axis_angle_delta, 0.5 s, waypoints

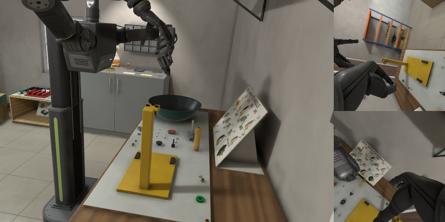R 432 -306 465, 0 0 -100, 100 0 0, 81, tips 13 -10 103, 18 89 104, 3 90 105, -11 90 102, -24 88 86. L 470 -181 341, 44 -26 -86, 32 94 -13, 0, tips 14 -32 104, 14 -46 105, 5 -37 58, -8 -34 51, -18 -33 46. Base. Camera 607 -1226 538, -11 94 -33, 99 15 8

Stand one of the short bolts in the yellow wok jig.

right position: 0.0 -0.1 0.0
left position: 0.0 -0.1 0.0; thumb: 0.1 -0.5 -0.2; index: 0.1 0.4 -0.1; middle: 0.0 0.0 0.1; ring: 0.0 0.1 0.1; little: 0.0 0.0 0.0
base: 0.0 -7.3 0.0
